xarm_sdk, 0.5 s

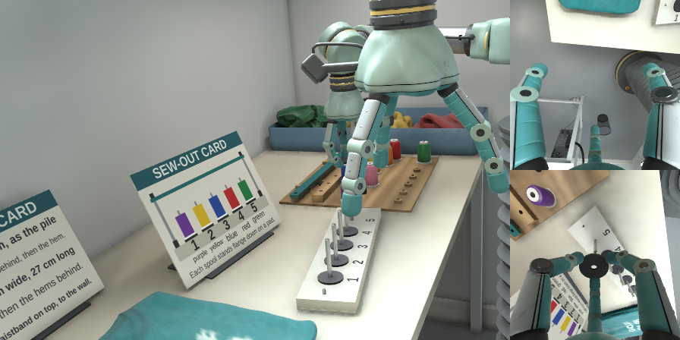R 449 -278 166, 0 0 -100, 4 100 0, 39, tips 0 -28 146, 23 13 146, -25 14 146. L 555 320 321, 0 0 -100, 0 -100 0, 142, tips 0 82 147, 71 -41 147, -71 -41 147. Camera 753 823 506, -9 -95 -29, -99 12 -11
right.set_servo_cartesian([449.0, -277.5, 165.8, -179.9, -0.2, 177.7])
right.set_gripper_position(236)
right.move_thumb(0.0, -27.6, 146.4)
right.move_index(23.0, 13.2, 146.4)
right.move_middle(-25.2, 14.3, 145.9)
left.set_servo_cartesian([554.6, 319.6, 320.6, 180.0, 0.1, 0.1])
left.set_gripper_position(850)
left.move_thumb(0.0, 82.0, 146.6)
left.move_index(71.1, -41.0, 146.5)
left.move_middle(-71.1, -41.1, 146.5)

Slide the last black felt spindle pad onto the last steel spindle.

right.set_servo_cartesian([452.6, -273.6, 159.0, -180.1, 0.0, 177.7])
right.set_gripper_position(148)
right.move_thumb(0.0, -23.3, 144.7)
right.move_index(16.8, 9.9, 144.2)
right.move_middle(-19.1, 9.5, 143.9)
left.set_servo_cartesian([553.9, 319.0, 321.3, 180.0, 0.1, 0.1])
